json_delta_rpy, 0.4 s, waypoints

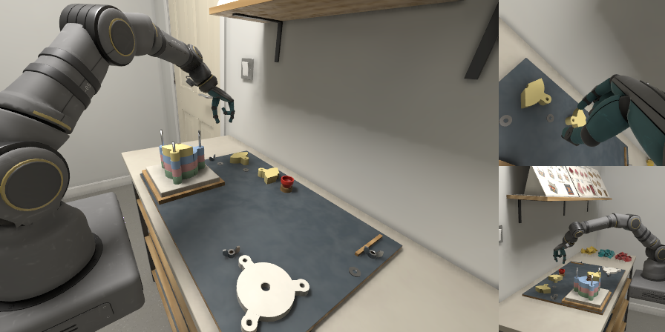R 546 301 201, -3 -13 -99, 98 -19 0, 21, tips 13 16 105, 12 62 105, 5 36 62. Base. Camera 169 -379 409, 53 72 -45, 82 -57 5

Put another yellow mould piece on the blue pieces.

{"arm": {"position": {"x": 91.4, "y": 0.4, "z": -129.4}, "rotation": {"roll": 7.3, "pitch": -1.6, "yaw": 16.9}, "grip": 0.25, "thumb": {"thumb_x": 0.0, "thumb_y": -0.6, "thumb_z": 0.0}, "index": {"index_x": -0.1, "index_y": -0.2, "index_z": 0.0}, "middle": {"middle_x": 0.2, "middle_y": 0.0, "middle_z": 0.3}}, "base": {"forward": 0.1, "left": -0.1, "turn_left": 0.0}}
